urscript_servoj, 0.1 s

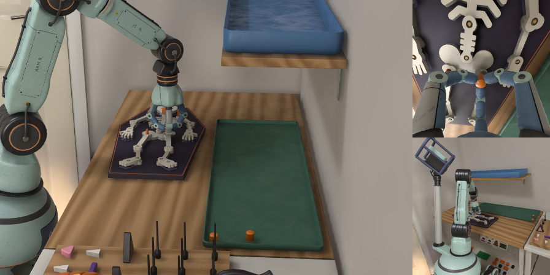R joints -29 0 116 -7 52 53, 357 183 42, 0 2 -100, 94 -34 -1, 13, tips 0 -15 131, 12 7 132, -12 6 132. Torso joints 28. Base. Camera 566 -1541 745, -5 92 -38, 100 6 1
servoj([-0.5091, -0.0023, 2.0166, -0.1277, 0.9087, 0.9226])
rq_move(233)
set_thumb([0.000, -0.015, 0.131])
set_index([0.012, 0.007, 0.132])
set_middle([-0.012, 0.006, 0.132])
set_torso([0.028])
set_base([0.000, 0.000, 0.0000])

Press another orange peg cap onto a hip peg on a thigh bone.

rq_move(255)
set_thumb([0.000, -0.008, 0.126])
set_index([0.003, 0.002, 0.126])
set_middle([-0.002, 0.001, 0.125])
